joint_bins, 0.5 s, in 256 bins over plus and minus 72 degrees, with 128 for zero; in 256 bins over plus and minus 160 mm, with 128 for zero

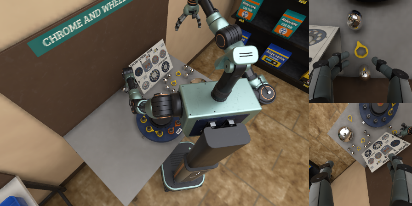R joints 110 -21 5 8 -114 -67, 623 -9 594, 0 0 -100, 0 100 0, 126, tips 0 -75 146, 12 74 147, -12 74 147. L joints 26 20 63 18 -90 -58, 544 410 79, 0 0 -100, -66 75 0, 53, tips 0 36 146, 12 -34 146, -12 -34 146. Torso joints 848. Base. Camera -301 327 1292, 50 -7 -87, -13 -99 0

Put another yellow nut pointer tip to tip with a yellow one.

128 128 127 128 128 128 255 128 128 128 128 128 128 128 128 128 135 124 98 124 150 121 107 128 128 128 128 128 128 128 128 128 128 128 128 128
